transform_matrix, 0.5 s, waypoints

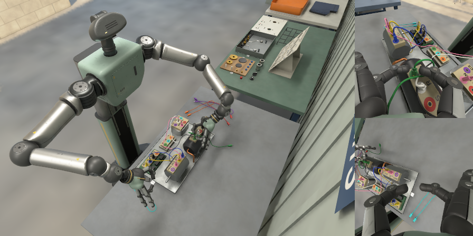R 521 -323 249, 40 49 -77, 42 -85 -32, 22, tips 0 -21 129, 23 101 131, 0 19 130, -23 103 129. L 511 73 152, -41 -74 -54, -86 50 -3, 17, tips 0 19 129, 23 -102 129, 0 -16 131, -23 -102 129. Base. Camera 905 -640 1247, -38 54 -75, 84 55 -4
right matrix: 0.811 0.423 0.405 0.521 0.196 -0.848 0.493 -0.323 0.551 -0.320 -0.770 0.249; gripper: 0.022; thumb: 0.000 -0.021 0.129; index: 0.023 0.101 0.131; middle: 0.000 0.019 0.130; ring: -0.023 0.103 0.129
left matrix: -0.291 -0.864 -0.410 0.511 -0.452 0.502 -0.738 0.073 0.844 -0.029 -0.536 0.152; gripper: 0.017; thumb: 0.000 0.019 0.129; index: 0.023 -0.102 0.129; middle: 0.000 -0.016 0.131; ring: -0.023 -0.102 0.129
base: 0.000 0.000 0.000

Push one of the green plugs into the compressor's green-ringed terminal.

right thumb: 0.000 -0.020 0.129; index: 0.023 0.104 0.128; ring: -0.023 0.103 0.128
left matrix: -0.289 -0.864 -0.412 0.509 -0.451 0.502 -0.738 0.072 0.844 -0.027 -0.535 0.156; gripper: 0.000; thumb: 0.000 0.010 0.129; index: 0.023 -0.103 0.129; middle: 0.000 -0.007 0.131
